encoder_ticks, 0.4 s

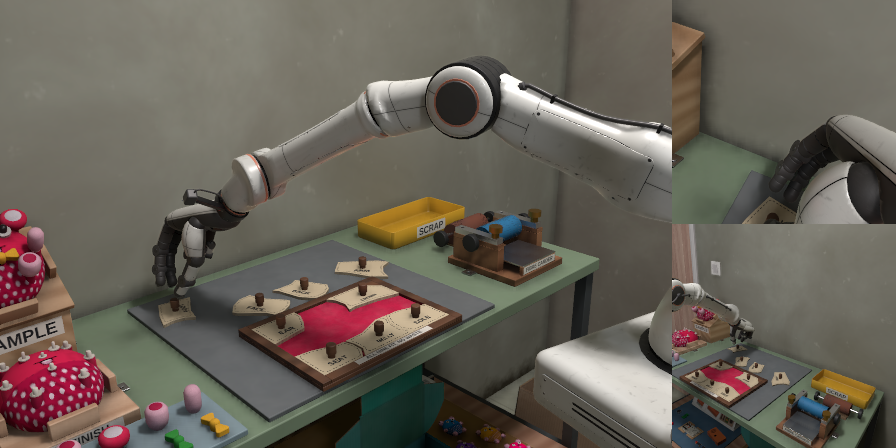R joints -31 62 56 5 17 13, 808 505 875, 4 36 -93, 97 21 12, 30, tips 21 40 176, 34 92 178, 9 92 178, -14 57 94, -30 56 84. Torso joints 536. Camera -414 760 1416, 84 -42 -34, -46 -89 -4
1698,2759,2680,2101,2240,2190,30,21,40,176,34,92,178,9,92,178,-14,57,94,-30,56,84,536

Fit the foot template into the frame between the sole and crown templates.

1698,2788,2672,2121,2215,2182,17,21,47,176,34,82,178,9,84,178,-14,56,94,-30,56,84,536
